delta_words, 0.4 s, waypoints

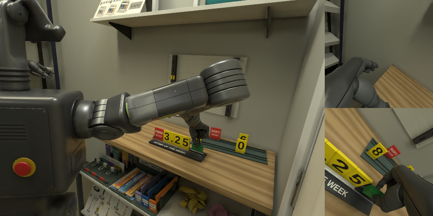R 190 384 746, 17 98 -11, 54 0 84, 3, tips 15 33 124, 17 57 125, 7 45 63, -10 43 56, -22 42 51. L -633 118 989, 78 57 28, 34 -1 -94, 96, tips 15 12 123, 21 -106 124, 4 -106 125, -13 -107 122, -28 -104 102. Base. Camera 1308, 1 27 96, 100 -5 0

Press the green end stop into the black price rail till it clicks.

R left 7 down 17 away 4 tipaway 1 cw 2 close 3t505528488i504475488m500500501r500500500l501499500 L right 0 tipaway 0 B500500501
